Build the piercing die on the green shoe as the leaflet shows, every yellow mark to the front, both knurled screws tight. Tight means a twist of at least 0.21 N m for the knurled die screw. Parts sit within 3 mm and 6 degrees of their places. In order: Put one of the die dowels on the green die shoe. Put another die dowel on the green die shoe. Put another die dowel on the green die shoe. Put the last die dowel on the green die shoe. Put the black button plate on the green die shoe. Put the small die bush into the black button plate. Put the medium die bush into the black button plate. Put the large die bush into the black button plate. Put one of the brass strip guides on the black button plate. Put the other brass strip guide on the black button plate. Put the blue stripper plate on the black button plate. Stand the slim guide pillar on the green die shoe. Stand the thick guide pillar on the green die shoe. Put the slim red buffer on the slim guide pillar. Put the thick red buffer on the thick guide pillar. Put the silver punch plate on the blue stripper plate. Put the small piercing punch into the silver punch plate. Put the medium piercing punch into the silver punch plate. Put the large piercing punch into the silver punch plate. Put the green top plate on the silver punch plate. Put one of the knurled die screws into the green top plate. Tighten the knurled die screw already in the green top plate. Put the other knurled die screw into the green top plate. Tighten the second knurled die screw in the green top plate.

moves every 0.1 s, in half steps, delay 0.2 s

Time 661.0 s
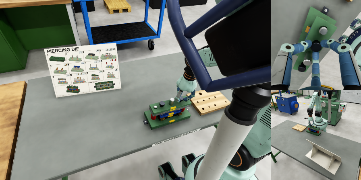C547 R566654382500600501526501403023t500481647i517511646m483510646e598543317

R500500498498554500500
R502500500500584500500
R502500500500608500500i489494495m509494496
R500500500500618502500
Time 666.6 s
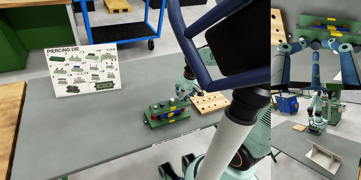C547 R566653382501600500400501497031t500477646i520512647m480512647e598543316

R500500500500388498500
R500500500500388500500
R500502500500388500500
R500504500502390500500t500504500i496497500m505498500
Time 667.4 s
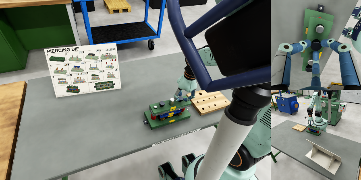C547 R566654382499600500509500400025t500479646i518511647m482511647e598543316

Rt500507497i491494495m509495495
Rt500509497i489493495m511494495
R500500500500504500500
R500500500500526500500t500505498i493495497m507496497
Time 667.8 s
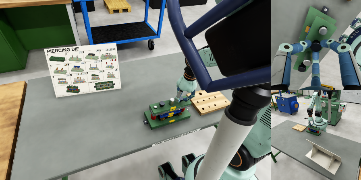C547 R566655382499600500525500403024t500480646i517510646m483509646e598543317

R500500500500556500500
R500500500500586500500
R500500500498608500500t500506498i492495497m507496497
R500500500498616500500t500507497i490495496m507494496
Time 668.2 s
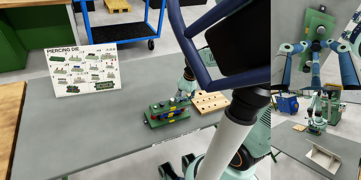C547 R566655382500600500504500400023t500480646i518510646m484510646e598543317

R500502500500618500500t500508497i489497496m507491496
R500500500500618500500i488496495m509491495
R500500500498618500500m509491495
R500502500498620500500i490496495
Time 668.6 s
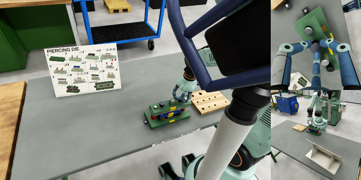C547 R566655382500600501428500431023t500480646i517508646m484511646e598543317

R500500500500618502500
R500500500500618502500
R500502500498620500500
R500500500498618500500m509490494
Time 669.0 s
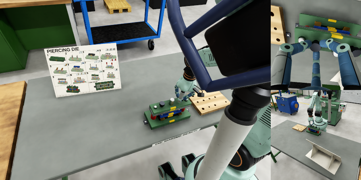C547 R566655382500600500401500513023t500480646i517509646m484511647e598543317

R500500500500618502500
R500502500500620500500t500508496i488499495m508489494
R500500500498618500500
R500500500498618502500
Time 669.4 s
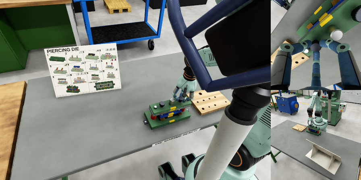C547 R566655382500600500448500586023t500480646i517509646m484510646e598543317

R502500500500618500500t500508497i490496496
R502500500500618500500
R502500500500620500500
R502500500500620502500
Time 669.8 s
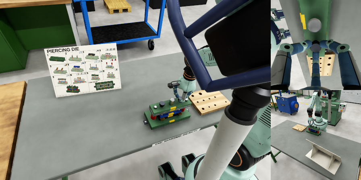C547 R566655382500600499534501594023t500480646i516510646m483510646e597543318

R500500498500618502500
R500500498500618500500
R500500498498618500500
R500500500498618502500
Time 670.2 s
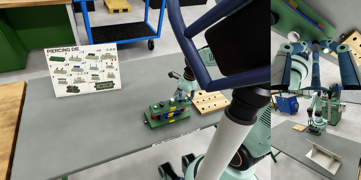C547 R566655382499600500595501531023t500480646i516510646m483510646e598543317

R500500500500614500500
R498500498500596500500
R498500498500572500500
R498500500500538500500
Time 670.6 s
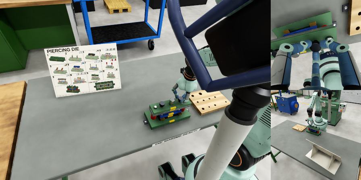C547 R566655382500600500584500446023t500480646i516509646m483510646e598543317

R498500500500512500500
hold
hold
R498492500500488500500t500504498i495498498m505495498
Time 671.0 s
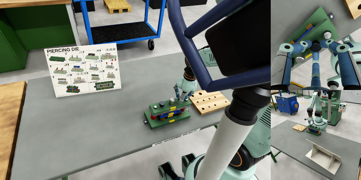C547 R566655382500600500562500421023t500480646i516510646m483510646e598543317

R498486500500470500500t500499500i499500500m501500500
R498486500500436500500t500498500i502501500m498501500
R500492498500404500500t500497500
R500500500502390500500t500498500m498502500
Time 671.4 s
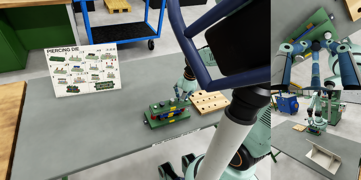C547 R566654382500600500569500428024t500480646i516511647m482509647e598543317

R500502502502388500500i503501500
R500500500500386500500t500499500m499501500
R500500500500390498500
R500500500500388498500
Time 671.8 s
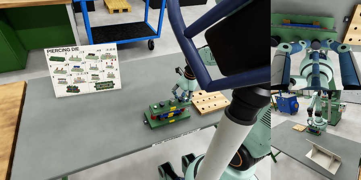C547 R566653382500600500600500498028t500478646i518511646m481511647e598543316

R500500500500388500500
R500500500500388500500
R500500500502386500500
R500500500500388500500
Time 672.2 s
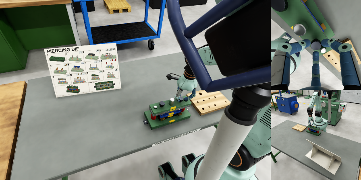C547 R566653382500600499568500573030t500477646i520512647m480511647e598543317

R500500500500388500500
R500500500500390500500
R500500500502388498500
R500500500502388498500
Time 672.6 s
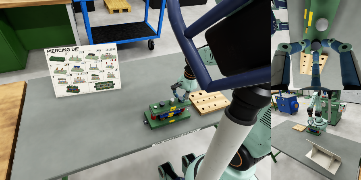C547 R566653382500600499489501599030t500477646i520512647m480511647e598543316

R500500500500388500500
R500500500500388500500
R500500500500390500500
R500500500502390498500
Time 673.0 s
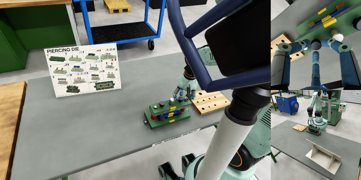C547 R566653382500600500418500557030t500477646i520512647m480511647e598543316

R500500500502386498500
R500500500500386500500
R500500500500390500500
R500500500502388498500
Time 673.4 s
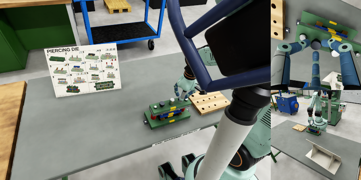C547 R566653382500600501403501476030t500477646i520512647m480511647e598543316

R500500500502388498500
R500502500500388500500
R500504500500392500500t500504500i496497500m504498500
R500508500502410500500
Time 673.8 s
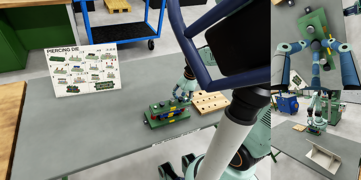C547 R566653382500600501454501411030t500477646i520512647m480511647e598543316

R500512500502432500500t500504500i496498500m504498500
R500508500500462500500i500500499m501500500
Rt500502499i495497498m505497498
Rt500506498i491494496m509495496
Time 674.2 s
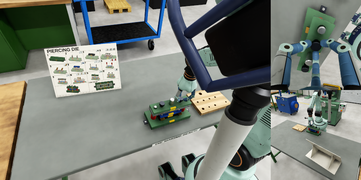C547 R566654382500600501515501401025t500480646i518510647m482510647e598543317

Rt500508496i488492494m512493494
R500500500500504500500
R500500500500528500500
R500500500500556500500i490494495
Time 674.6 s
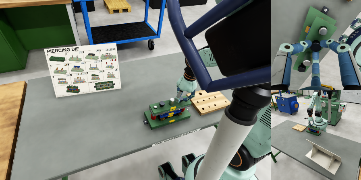C547 R566655382499600500525500403023t500480646i517510646m483509647e598543317

R500500500500584500500
R500500500500606500500
R500500500498618500500
R500502500498620500500i488497495m507489494
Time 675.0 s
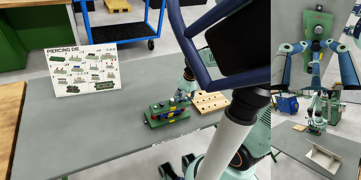C547 R566655382500600501486501401022t500480646i517508646m485511646e598543317

R500500500500618500500
R500500500500618500500
R500500502498618500500
R500500502498620500500
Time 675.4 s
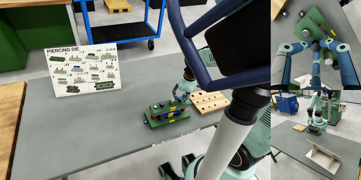C547 R566655381500600501414500448023t500480646i517508646m483511646e598543317

R500500502500620502500
R500500500500620502500
R500500500498620500500
R500500502498618500500i489498495m510490494
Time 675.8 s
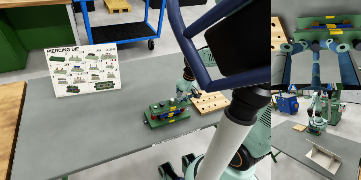C547 R566655382501600500406500534023t500481646i517509646m483511646e598543317

R500502500500618500500i487501495m510489494
R500502500500618500500
R502502500500618500500
R502502500500618500500m511492495
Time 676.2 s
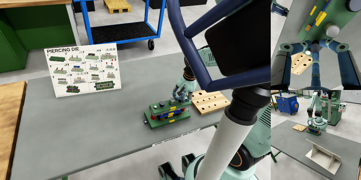C547 R566655382500600500468501595023t500481645i517508646m482509646e598543318

R502500500500618502500
R502500500498618502500
R502502500498620500500
R502502500500620500500
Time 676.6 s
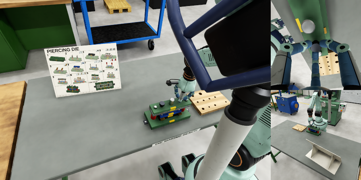C547 R565655382500600500554500584023t500481645i517509646m482509646e598543318

R502502498500618500500
R502502498500620502500
R500502500500618502500
R500502500498616500500m512493494
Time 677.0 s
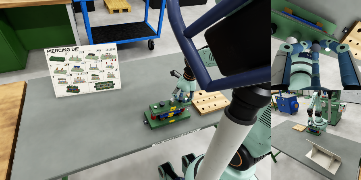C547 R566655382500600500600500509023t500481645i516509646m482509646e598543318

R500502498498596500500
R500500498500570500500
R500500498500538500500
hold
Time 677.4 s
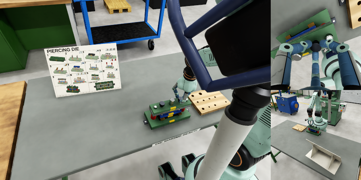C547 R566655382499600500574500433023t500481645i517509646m482509646e598543318

R498502500500502500500
hold
R500500498
R500500498500496500500t500505498i491498496m509495496
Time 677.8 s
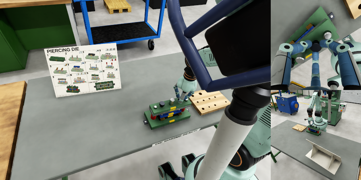C547 R566655382500600500561500421023t500481645i517509646m482509646e598543318

R500492498500486500500t500502500i497500499m503498499
R498484498502470500500t500499500i501501500m499501500
R498486500502438500500t500498500i502501500m499501500
R500494500500406500500
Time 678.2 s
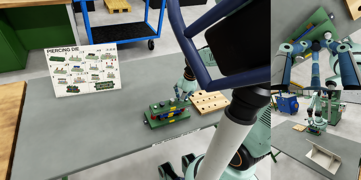C547 R566655382500600500565500424024t500480646i517509646m482509647e598543317

R500500500500390500500i503501500m498502500
R500500500500386500500t500499500i502501500
R500500500502388498500t500499500
R500500502502388498500i501501500
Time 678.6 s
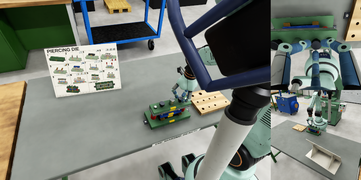C547 R566653382499600500599501487028t500478646i519510646m481510646e598543316

R500500502500388500500t500499501
R500500500500390500500
R500500500500388500500
R500500500500388500500
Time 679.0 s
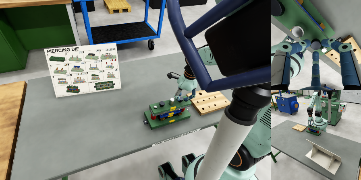C547 R566653382500600500575500566030t500477646i520511646m480511646e598543316

R500500500500386500500
R500500500502388498500
R500500500502388498500
R500500500500390500500
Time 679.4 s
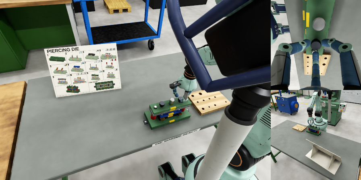C547 R566653382500600499499501600030t500477647i520512646m480511646e598543317

R500500500500388500500
R500500500500390500500
R500500500500388498500
R500500500502388498500
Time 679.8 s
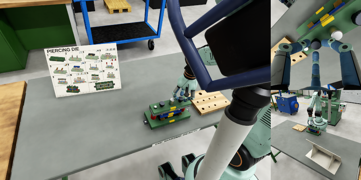C547 R566653382500600500425500566030t500477647i520512646m480511646e598543316

R500500500502388500500
R500500500500390500500
R500500500500388498500
R500500500502388498500
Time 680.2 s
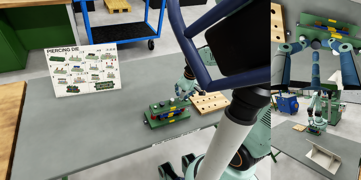C547 R566653382500600500401500487030t500477647i520512646m480511646e598543316

R500500500502386500500
R500500500500388500500
R500502500500388498500
R500504500500392498500t500505500i496498500m504498500
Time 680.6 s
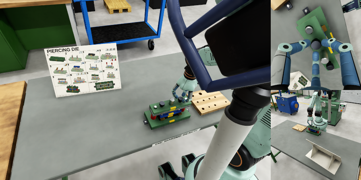C547 R566653382500600501444501417030t500477647i520512646m480511646e598543316

R500510500500410500500
R500514500500432500500t500505500i496498500
R500510498502462500500t500501500i499500500m500501500
Rt500505498i496497498m505498498
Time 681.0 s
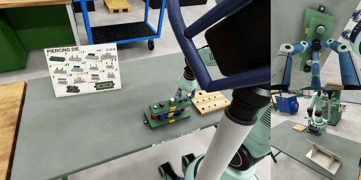C547 R566654382500600500514500401025t500480647i518511647m482510647e598543317

Rt500508496i491494496m509495496
R500500500t500510495i489493494m511494494
R500500500498504500500
R500500500498524500500m510494495
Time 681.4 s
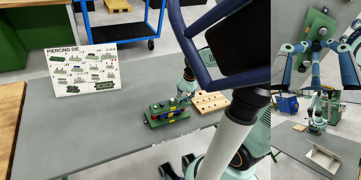C547 R566655382500600501525501403023t500481647i517510646m483510646e598543317

R500500500500550500500
R500498500500578500500
R500498500500600502500
R500500500500608500500i488496495m506491496
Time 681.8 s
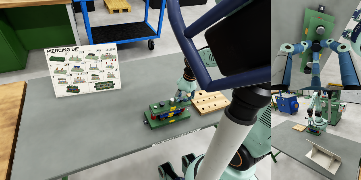C547 R566655382500600500499500400023t500481646i518509646m484511646e598543318

R500502498498610500500i489498496m505487495
R498500500498608500500
R500500500500608500500
R498500502500610500500
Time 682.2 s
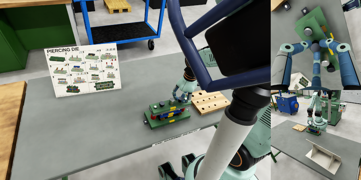C547 R566655381499600500427500431022t500481646i517508646m484512646e598543317

R498500502498608500500
R500500502498608500500i491498496m508487494
R500502500500608500500
R500502500500608500500
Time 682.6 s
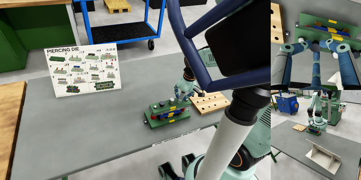C547 R566655382500600500400500507022t500481646i516509646m483512647e598543318

R502500502500608502500
R502500502498610502500
R500502500498608500500i487503495m510488493
R498504502500610498500t500505498i485503495m511492494
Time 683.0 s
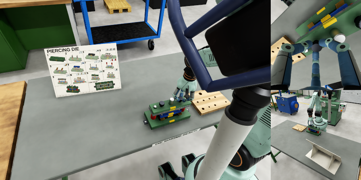C547 R566655382500600500436500577022t500483646i519506646m482509647e598543317

R500502502500610500500
R502502502500610500500i487499495m513497495
R502502502500604500500
R500502502500588500500
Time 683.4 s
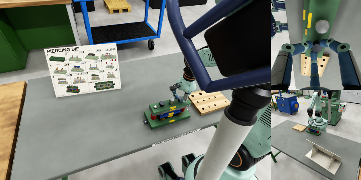C547 R565655381500600499514501599022t500483646i518509646m481505646e598543318

R502502502500566502500i484504495
R502502502500538502500
hold
Rm509490495
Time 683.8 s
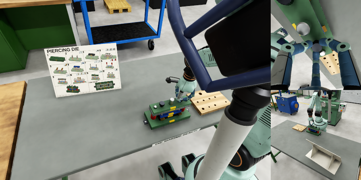C547 R566655381500600500566500575022t500482646i519506646m483510646e598543318

hold
R502500502500494500500t500505498i490498496m507492496
R502502502500468498500t500502499i496501499m502497499
R500502502500436498500t500499500i501501500m499501500
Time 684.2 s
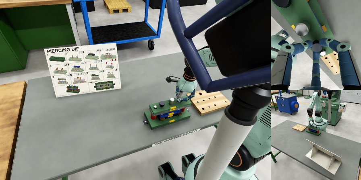C547 R565655381500600500568501574022t500482646i519506646m483510646e598543318

R500504500502412500500t500497500i503502500m498503500
R502504500502400500500
R500502500500404500500m499502500
R500502500500420500500t500504500i495501500m503498500
